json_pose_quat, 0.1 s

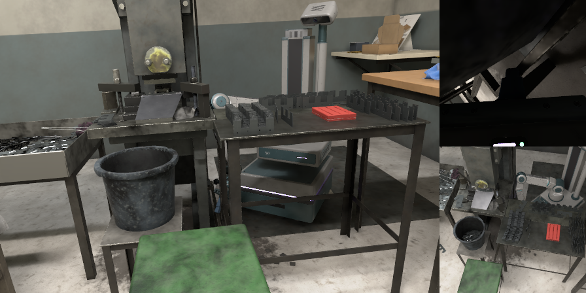R 549 -171 181, 69 -7 -72, -70 19 -68, 0. Base. Camera 1735 578 983, -81 -49 -32, -50 86 -5
{"arm": {"position": [0.549, -0.171, 0.181], "rotation": [0.265, -0.582, 0.724, -0.260], "gripper": 0.000}, "base": [0.000, 0.000, 0.000]}

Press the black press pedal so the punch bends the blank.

{"arm": {"position": [0.549, -0.172, 0.170], "rotation": [0.261, -0.582, 0.728, -0.252]}}
